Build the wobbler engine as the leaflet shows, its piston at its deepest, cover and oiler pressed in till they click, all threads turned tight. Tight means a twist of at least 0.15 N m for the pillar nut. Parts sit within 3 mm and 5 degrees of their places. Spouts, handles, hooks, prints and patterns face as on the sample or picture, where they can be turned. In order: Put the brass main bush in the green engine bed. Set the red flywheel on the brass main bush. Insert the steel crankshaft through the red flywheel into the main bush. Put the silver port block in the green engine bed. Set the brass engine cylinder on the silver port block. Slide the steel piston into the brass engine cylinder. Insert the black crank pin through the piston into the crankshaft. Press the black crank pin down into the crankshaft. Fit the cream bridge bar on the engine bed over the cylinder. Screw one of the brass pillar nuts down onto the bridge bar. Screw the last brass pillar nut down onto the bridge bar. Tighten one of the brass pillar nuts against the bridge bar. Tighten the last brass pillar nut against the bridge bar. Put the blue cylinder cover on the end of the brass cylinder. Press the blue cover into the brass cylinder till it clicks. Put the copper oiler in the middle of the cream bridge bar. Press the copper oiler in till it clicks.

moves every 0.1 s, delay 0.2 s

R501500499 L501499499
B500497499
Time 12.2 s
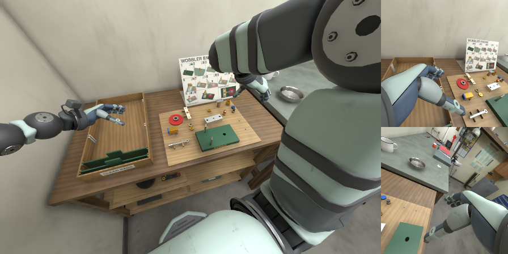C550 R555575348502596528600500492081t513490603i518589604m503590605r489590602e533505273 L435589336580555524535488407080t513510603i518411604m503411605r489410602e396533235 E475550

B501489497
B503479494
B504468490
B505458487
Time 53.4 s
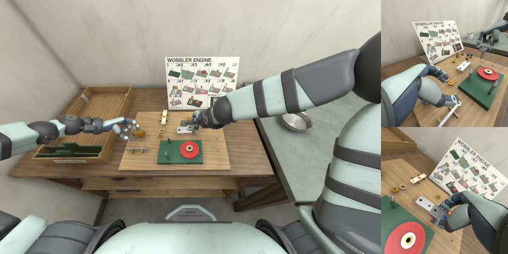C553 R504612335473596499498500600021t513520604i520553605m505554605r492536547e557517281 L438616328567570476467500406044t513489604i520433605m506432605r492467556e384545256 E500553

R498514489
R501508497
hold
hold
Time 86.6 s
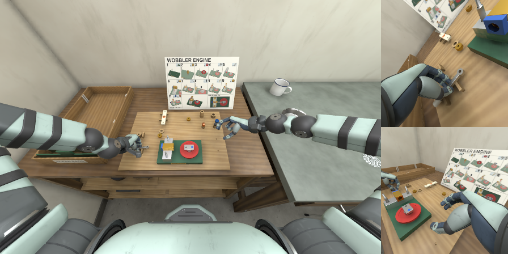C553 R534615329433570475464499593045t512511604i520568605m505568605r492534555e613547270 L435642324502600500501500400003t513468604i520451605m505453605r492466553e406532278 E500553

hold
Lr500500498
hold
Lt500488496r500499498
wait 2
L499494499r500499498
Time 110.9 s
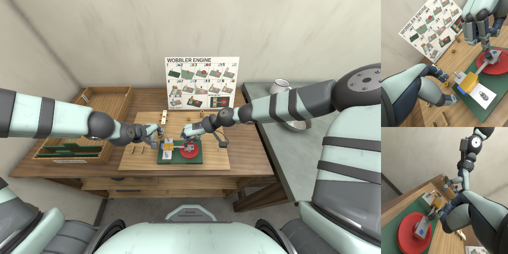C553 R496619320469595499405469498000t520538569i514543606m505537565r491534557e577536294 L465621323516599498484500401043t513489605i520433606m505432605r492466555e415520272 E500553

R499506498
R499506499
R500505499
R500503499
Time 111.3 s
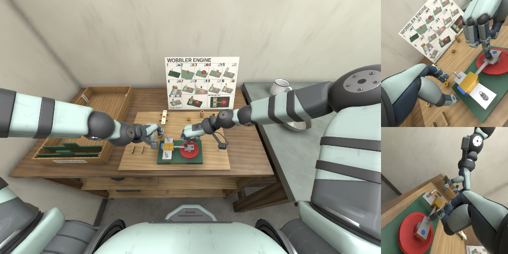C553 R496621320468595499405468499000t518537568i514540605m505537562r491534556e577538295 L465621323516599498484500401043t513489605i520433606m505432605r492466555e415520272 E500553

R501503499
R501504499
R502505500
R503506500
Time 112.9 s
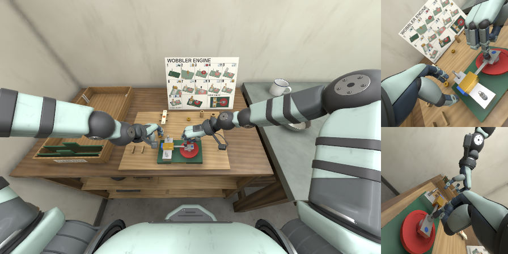C553 R496623321466594500406466498000t518537568i514543606m505537562r491534556e577540298 L465621324516599498484500401043t513489605i520433606m505432605r492466555e415521273 E500553

R504515500
Ri501492497
R505515500i501491497
hold
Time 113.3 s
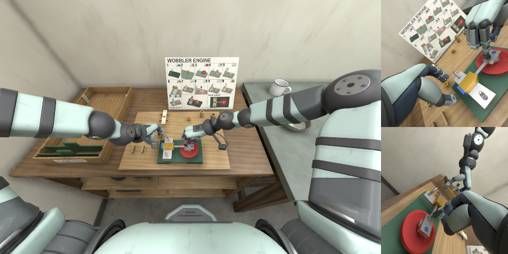C553 R496623321466594500406466498000t518537568i514543605m505537562r491534556e578541298 L465621324516599498484500401043t513489605i520433606m505432605r492466555e415521273 E500553

R506515500
Ri502491497
hold
Ri502489496
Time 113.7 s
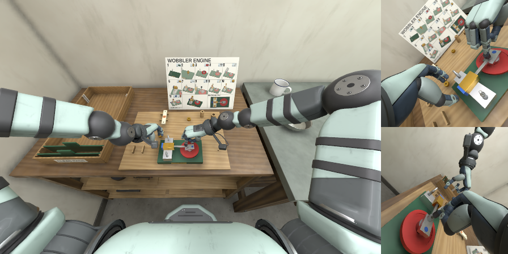C553 R497623322466594500406466498000t518537568i514543605m505537562r491534556e578541298 L465621324516599498484500401043t513489605i520433606m505432605r492466555e415521273 E500553

hold
hold
R505516499
R506516499i501487495
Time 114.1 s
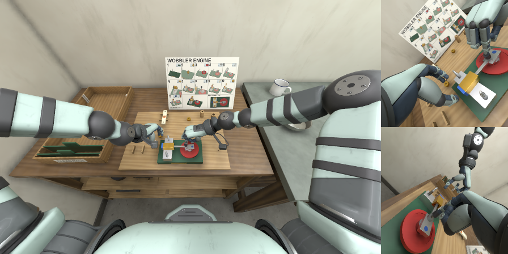C553 R497623322465594500406465498000t518537568i515544606m505537562r491534556e578541298 L465621324516599498484500401043t513489605i520433606m505432605r492466555e415521273 E500553

R507517499
Ri502486495
R507517500
hold
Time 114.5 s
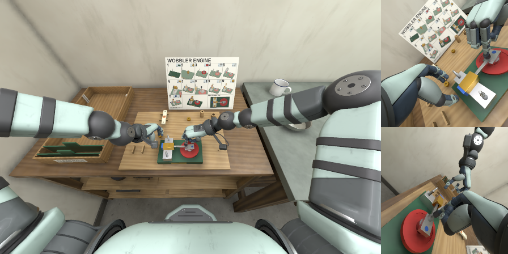C553 R497623322465594500406465498000t518537568i514544606m505537562r491534556e579541298 L465621324516599498484500401043t513489605i520433606m505432605r492466555e415521273 E500553

R507518500i503485494
hold
Ri503485494
R508518499498501496500i503485494
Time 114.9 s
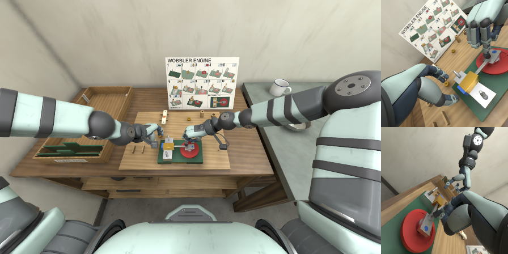C553 R497623322465594500406465498000t518537568i514544605m505537562r491534556e579541298 L465621324516599498484500401043t513489605i520433606m505432605r492466555e415521273 E500553

hold
Ri503485494
Ri503484493
hold
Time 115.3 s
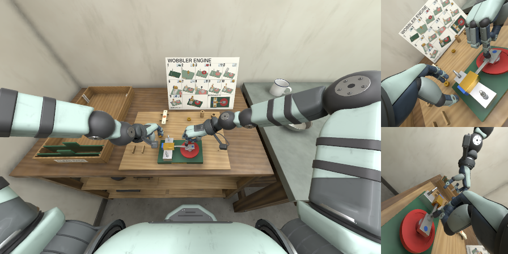C553 R497623322465594500406465498000t518537568i514543605m505537562r491534556e579541298 L465621324516599498484500401043t513489605i520433606m505432605r492466555e415521273 E500553

Ri504482493
R507518498i504480491
R507518498
R508518497i504480491
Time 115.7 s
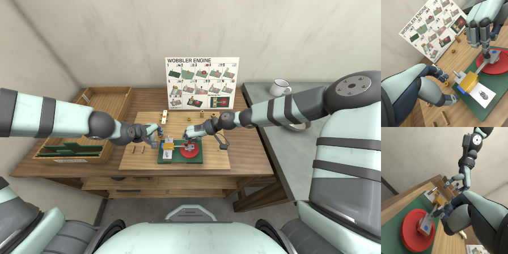C553 R497623322465594500406465499000t518537568i514545606m505537562r491534556e579541298 L465621324516599498484500401043t513489605i520433606m505432605r492466555e415521273 E500553

Ri503487492
R501503497i500501501
R500499497i498510505
Ri499507504
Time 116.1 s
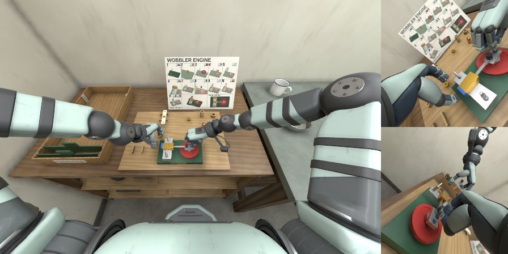C553 R499628321468595498405468500000t518536568i517529599m505537562r491534556e578542298 L465621324516599497484500401043t513489605i520433606m505432605r492466555e415520272 E500553

Ri499504502
hold
hold
hold
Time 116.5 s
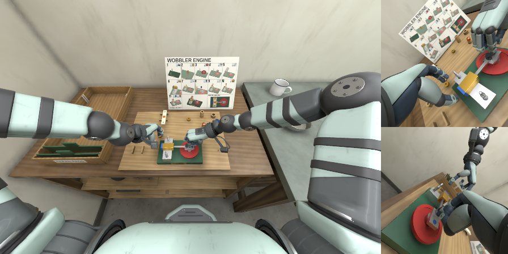C553 R499628320468595499405468499000t518537568i515537604m505537562r491534556e578542298 L465620323516599498484500401043t513489605i520433606m505432605r492466555e415520272 E500553

hold
R500500498
hold
R500501499
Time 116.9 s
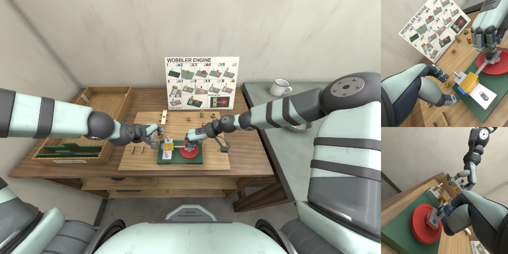C553 R499628320468595499405468499000t518537568i515537604m505537562r491534556e578542297 L465621323516599498484500401043t513489605i520433606m505432605r492466555e415520272 E500553

hold
hold
R500495499
R500491499
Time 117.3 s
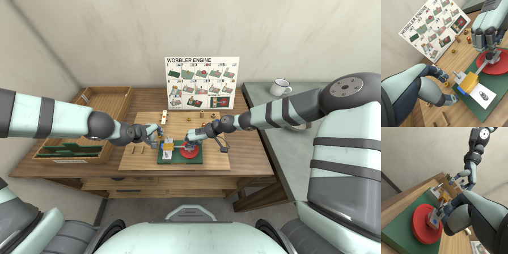C553 R499628320468595499405468499000t518537568i515537604m505537562r491534556e578542298 L465621323516599498484500401043t513489605i520433606m505432605r492466555e415520272 E500553

R500487499
R500485499i499501500
R500488499
R501493499
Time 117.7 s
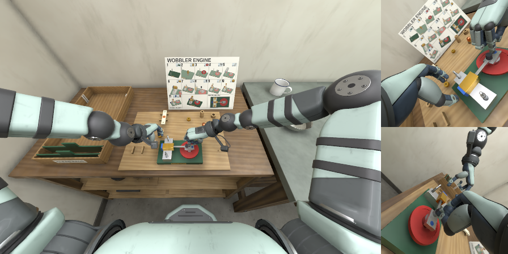C553 R499626320468595499405468499000t518537568i515537604m505537562r491534556e578540296 L465621323516599498484500401043t513489605i520433606m505432605r492466555e415520272 E500553

R501496499i499504501
hold
hold
Ri500501501
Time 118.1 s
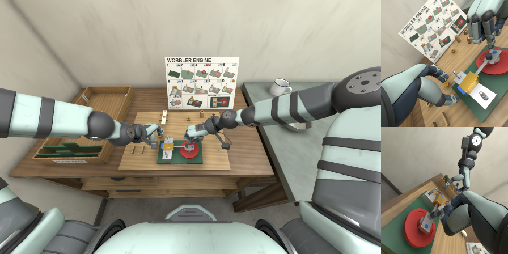C553 R499622320468595499405468499000t518537568i515537603m505537562r491534556e579538295 L465621323516599498484500401043t513489605i520433606m505432605r492466555e415520272 E500553

R499500499
R496500499
R493501500i500502501
R494504500
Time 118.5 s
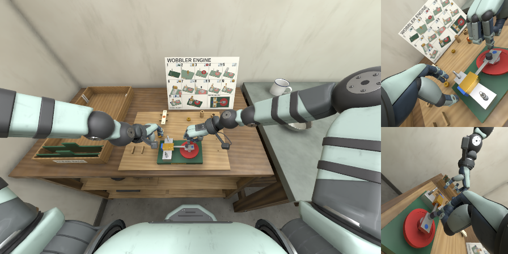C553 R498621320468595499405468499000t518537568i515539604m505537562r491534556e579538295 L465621323516599498484500401043t513489605i520433606m505432605r492466555e415520272 E500553

R497505499i500501500
hold
hold
hold
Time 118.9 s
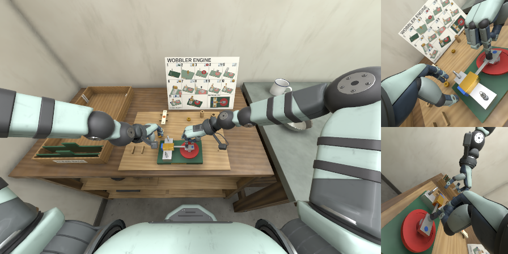C553 R497623320468595499405468499000t518537567i515539604m505537562r491534556e577539296 L465621323516599498484500401043t513489605i520433606m505432605r492466555e415520272 E500553

Ri499501501
R500500499
R500502499
R500505499i500501501
R501505499
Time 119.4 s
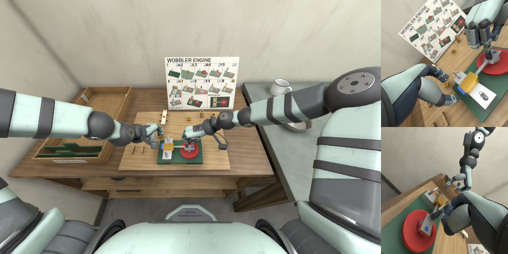C553 R497623320468595499405468499000t518537568i515539604m505537562r491534556e577539296 L465621323516599498484500401043t513489605i520433606m505432605r492466555e415520272 E500553

R501504499i500499500
R501504499i500501500
R501505499500500500500
R501506499i500499500
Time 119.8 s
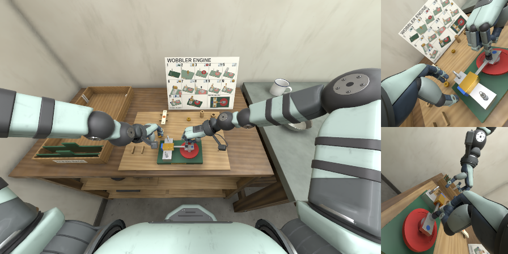C553 R496624321468595499405468499000t518537568i515540605m505537562r491534556e577540297 L465621323516599498484500401043t513489605i520433606m505432605r492466555e415520272 E500553

hold
hold
R501505500
R500505500i500497499
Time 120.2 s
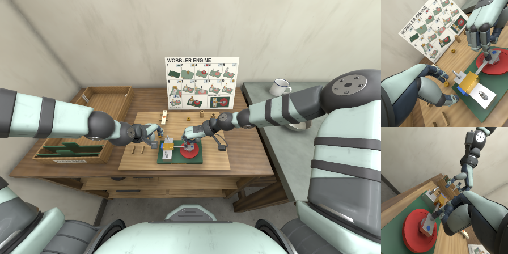C553 R496625321467594499406467499000t518537568i514542605m505537562r491534556e577541298 L465621323516599498484500401043t513489605i520433606m505432605r492466555e415521272 E500553

hold
R500505500500500499500i500497499
hold
hold
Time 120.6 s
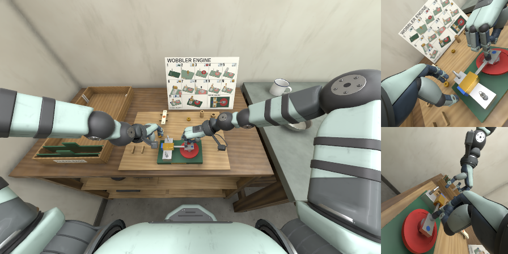C553 R496625321467594499406467499000t518537568i514541605m505537562r491534556e577541298 L465621323516599498484500401043t513489605i520433606m505432605r492466555e415521272 E500553

Ri500498499
R501502499
R501499499
R501497500
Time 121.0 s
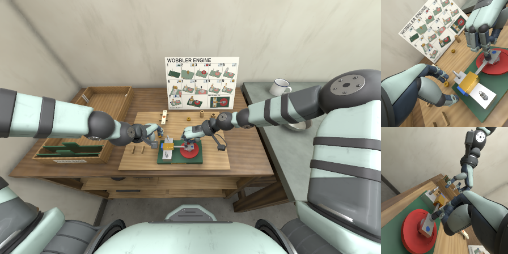C553 R496625321467594499406467499000t518537568i514540605m505537562r491534556e577541298 L465621323516599498484500401043t513489605i520433606m505432605r492466555e415521272 E500553

R501495499i500499500
R500495498
R500497498
Ri500501500
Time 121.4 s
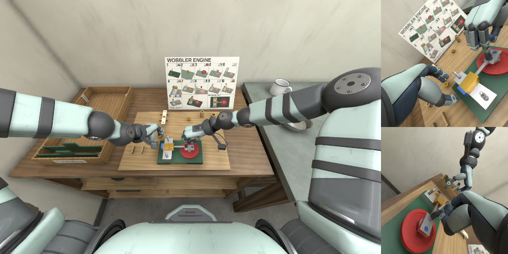C553 R496623321468595499405468499000t518537568i515539604m505537562r491534556e577539296 L465621323516599497484500401043t513489605i520433606m505432605r492466555e415520272 E500553

hold
R501499500
R506498504
R512498509i500501501
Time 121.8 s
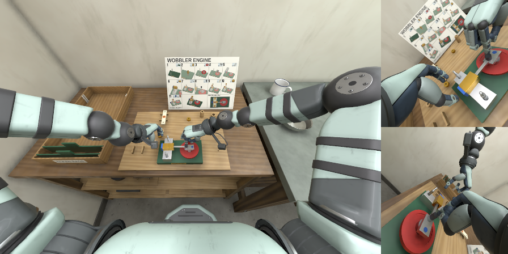C553 R496623321468595499405468499000t518537568i515538604m505537562r491534556e577539296 L465621323516599498484500401043t513489605i520433606m505432605r492466555e415520272 E500553

R516499513
R517502513
R512508509i500501500
R504514503
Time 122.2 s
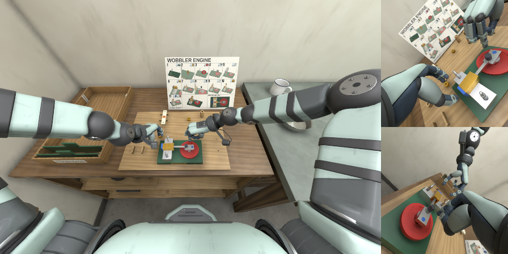C553 R501623325468595499405468499000t518537568i515539604m505537562r491534556e579540296 L465621323516599498484500401043t513489605i520433606m505432605r492466555e415520272 E500553

R500517500
R500517498i500499500
R500513499
R501508499i500499500
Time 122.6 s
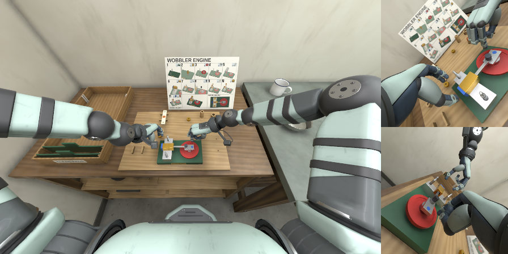C553 R503629327468595499405468499000t518537568i515540604m505537562r491534556e579544298 L465621323516599498484500401043t513489605i520433606m505432605r492466555e415520272 E500553

Ri500501500
hold
hold
hold
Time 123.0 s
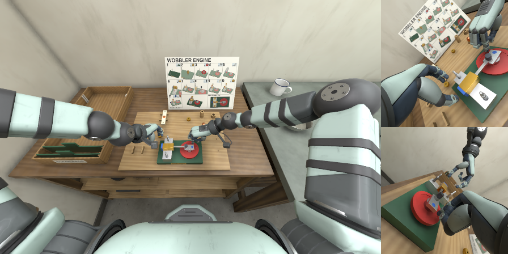C553 R503632327468595499405468499000t518537567i515539604m505537562r491534556e579546299 L465621323516599498484500401043t513489605i520433606m505432605r492466555e415520272 E500553

Ri499501501
R500499499
hold
Ri500501501
hold
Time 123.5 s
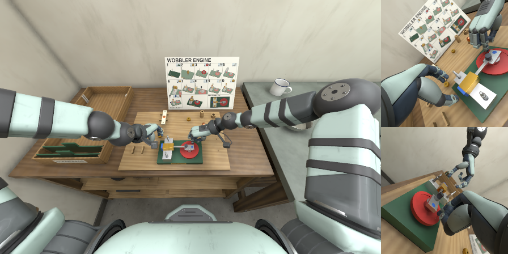C553 R503632327468595499405468499000t518537568i515539604m505537562r491534556e579546299 L465621323516599498484500401043t513489605i520433606m505432605r492466555e415520272 E500553

hold
R500499498
R500499497
R501500496
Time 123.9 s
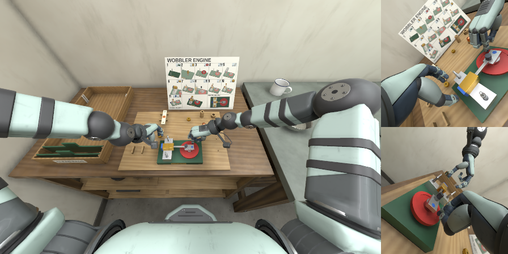C553 R503632327468595499405468499000t518537567i515539604m505537562r491534556e579546299 L465621323516599498484500401043t513489605i520433606m505432605r492466555e415520272 E500553

R501500496
R501499496
R501499496
hold
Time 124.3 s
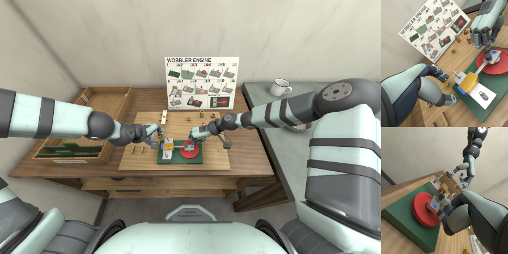C553 R503632326468595499405468499000t518537567i515539604m505537562r491534556e579546299 L465621323516599498484500401043t513489605i520433606m505432605r492466555e415520272 E500553

hold
R499499501
R499499503i499502501
R499496502
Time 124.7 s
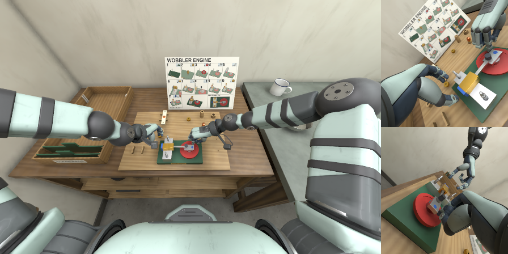C553 R503632325468595499405468499000t518537567i515539604m505537562r491534556e579546299 L465621323516599498484500401043t513489605i520433606m505432605r492466555e415520272 E500553

R500493500
R500491499
R501492499
R500495499
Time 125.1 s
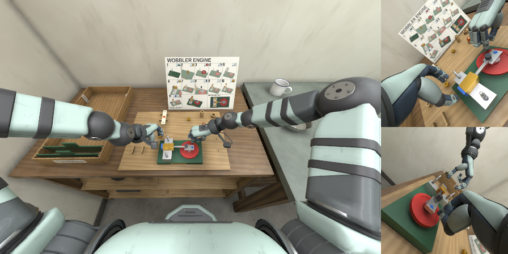C553 R503630326468595499405468499000t518537568i514540605m505537562r491534556e579545298 L465621323516599498484500401043t513489605i520433606m505432605r492466555e415520272 E500553

R500498499
hold
hold
R500495498 L500499502500502500500t500497500i500503500m500503500
R500489498499501500500 L500498507501504500500t500492499i500504499m500504499
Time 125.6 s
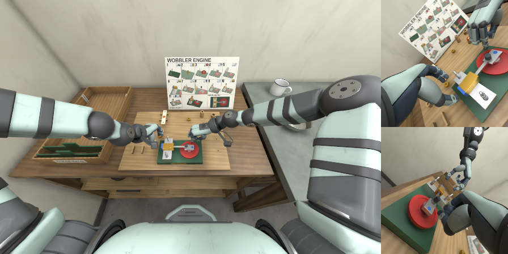C553 R503628327468595499405468499000t518537568i514541605m505537562r491534556e579544298 L465621323516599498484500401043t513489605i520433606m505432605r492466555e415520272 E500553

R502486500496506501500 L499497516502508501500t500498500i500502500m500501500
R505487501492511503500e515501493 L498496525502513502500i500501500m500501500
R509489501489513503500e518503493 L499497530502516502500t500502500
R512491500488514503500 L499498530502518502500
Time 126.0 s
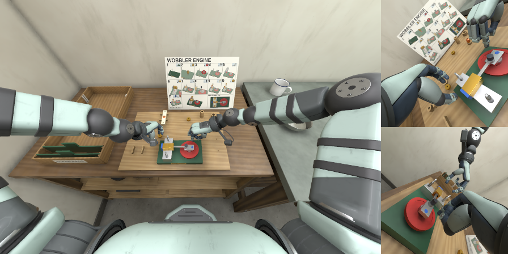C553 R503625326467595498405467501000t518537568i514541605m505537562r491534556e581542296 L465620326515599498479501402036t513484605i520436605m505435605r492466555e413522272 E500553

R513493501488514503500 L498499529503518502500
R514495500487515503500 L498501528503518502500
R514495500487515503500 L498501527503518502500
R515496500488514503500 L498502527503518502500
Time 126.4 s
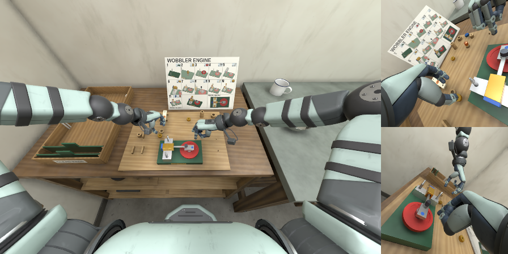C553 R507621327461591489410465528000t518537568i514541605m505537562r491534556e589542292 L464620340511599497453503412037t513486605i520436606m505436605r492466555e410527277 E500553

R516497501488514502500 L498503526503518502500
R517497501488515502500 L498503525503518502500
R517496500488514503500 L498504524503518502500
R518496500488514503500 L498505523503518502500
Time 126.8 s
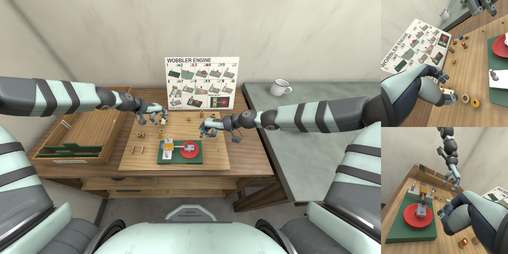C553 R513619327454587481421470553000t518537568i514541605m505537562r491534556e596543288 L463621352507600499431504428037t513486605i520436606m505436605r492466555e413533284 E500553

R518497500488515503500 L498506522503518502500
R518497500488515503500 L498506522503518502500
R519497500487514503500 L498507521503518502500
R520497501487514502500 L498508519503518502500
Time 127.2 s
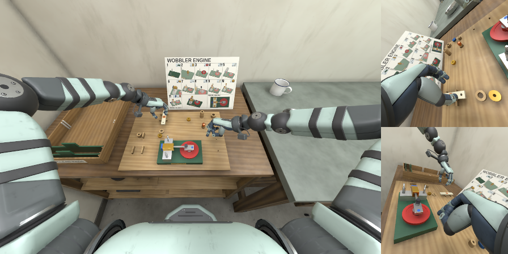C553 R521618328445580476436478573000t518537568i514541605m505537562r491534556e602544282 L462623363503600502414504449037t513486605i520436606m505436605r492466555e417540292 E500553

R521497501488514502500 L498510518502518502500
R521495500489514503500 L498512517502518502500
R517495500491511502500 L498515513503518502500
R511496499494507501500 L499517509503517501500
